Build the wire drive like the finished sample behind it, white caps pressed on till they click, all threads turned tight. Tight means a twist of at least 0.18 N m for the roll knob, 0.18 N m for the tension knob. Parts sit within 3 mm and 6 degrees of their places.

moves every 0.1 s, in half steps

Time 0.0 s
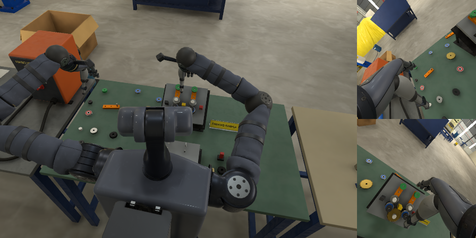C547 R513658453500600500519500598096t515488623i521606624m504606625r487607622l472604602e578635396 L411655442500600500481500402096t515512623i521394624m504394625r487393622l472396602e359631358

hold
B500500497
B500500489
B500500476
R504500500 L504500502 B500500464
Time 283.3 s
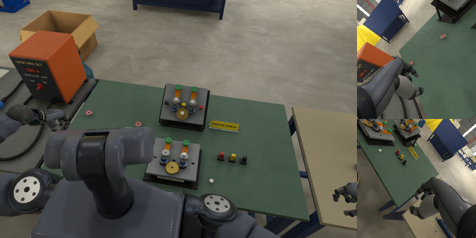C547 R642676324500600501469499595017t515524624i515569626m507544574r490540565l479539559e593617255 L384689407500600501469501405017t515475625i515431626m507457574r490460566l479461559e335645317

B555500501
B551500500
B543500500
B529500500
B513500501
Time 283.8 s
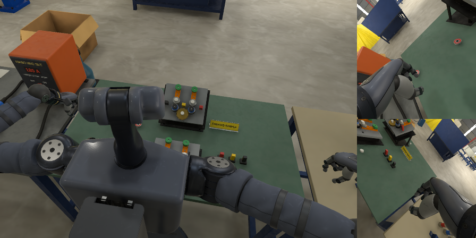C547 R646676351500600500469500595017t515524624i515569626m507544574r490540565l479539559e597617279 L387690433500600500469500405017t515475625i515431626m507457574r490460566l479461559e338645341

B502500506
B499500515
B499500527
R498500506 L498502502 B500500538
B500500548
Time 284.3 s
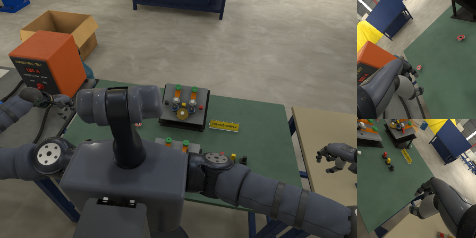C547 R643676362500600500462500593017t515524624i515569626m507544574r490540565l479539559e599617289 L379690426500600501476500403017t515475625i515431626m507457574r490460566l479461559e337645331

L498500500 B500500556
L498498496 B500500564
R500498498 B500500570
R498500502 B500500575
B500500578
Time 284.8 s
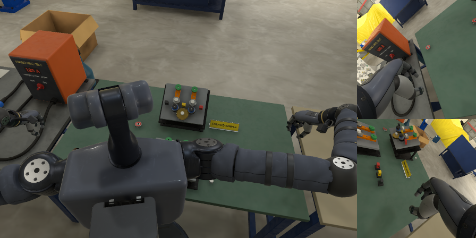C547 R627676402500600500441500581017t515524624i515569626m507544574r490540565l479539559e602617320 L355690400500600500499500400017t515475625i515431626m507457574r490460566l479461559e337646298

L498500500 B500500580
B500500581
B500500579
B500500576
B500500571
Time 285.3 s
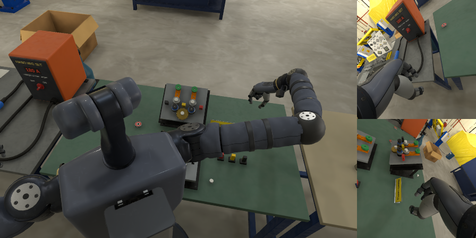C547 R595676443500600500420500560017t515524624i515569626m507544574r490540565l479539559e596617357 L336690362500600500529500404017t515475625i515431626m507457574r490460566l479461559e349646259

B500500566
B500500558
L502500500 B500500549
R502500498 L502500502 B500500539
B500500529
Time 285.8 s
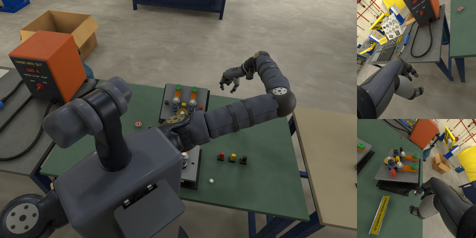C547 R568676464500600500410500544017t515524624i515569626m507544574r490540565l479539559e585617381 L330690335500600500546500411017t515475625i515431626m507457574r490460566l479461559e363646235

R504500500 L500500502 B500500519
L500500502
L500500502
R502500498
hold
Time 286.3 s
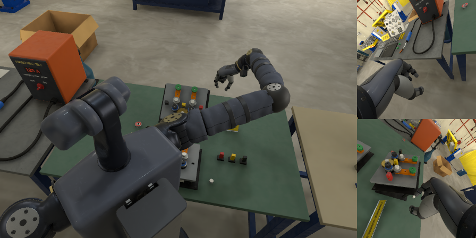C547 R562676468500600500408500540017t515524624i515569626m507544574r490540565l479539559e583617384 L329690329499600500550500414017t515475625i515431626m507457574r490460566l479461559e365645231

hold
hold
R495496510
R487494521500498500500
R477510538500496500500
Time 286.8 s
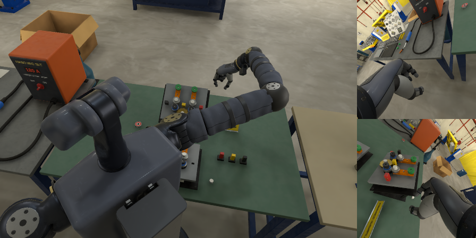C547 R561675471500600500408500539017t515524624i515569626m507544574r490540565l479539559e582617386 L329690329499600500550500414017t515475625i515431626m507457574r490460566l479461559e365645231

R470530552500494500500
R462546563500490500500
R461554569500488500500
R459558571500488500500
R457558571500490500500
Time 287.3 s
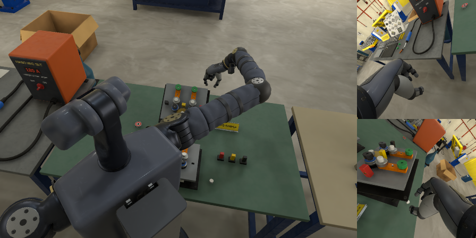C547 R550689488499600499405500530017t515524624i515569626m507544574r490540565l479539559e577627405 L329690329499600500550500414017t515475625i515431626m507457574r490460566l479461559e365645231

R459562569502490500500
R462570561502488498500
R471580548502488498500
R480586533502490500500
R491582517500490500500
